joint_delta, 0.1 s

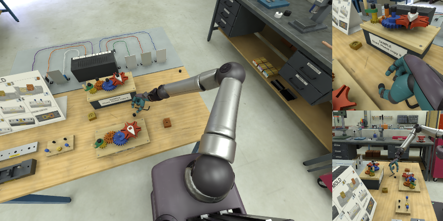R joints 28 80 50 92 10 12 -45, 539 242 63, -33 53 -78, 85 53 0, 19, tips 15 23 124, 16 71 125, 6 43 74, -10 40 66, -21 39 60. Torso joints 765. Base. Camera 12 141 837, 53 -9 -85, -17 -99 0

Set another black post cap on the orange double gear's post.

R503531496475489504485499t500500500i500501500m500500500l501500499 B500500500
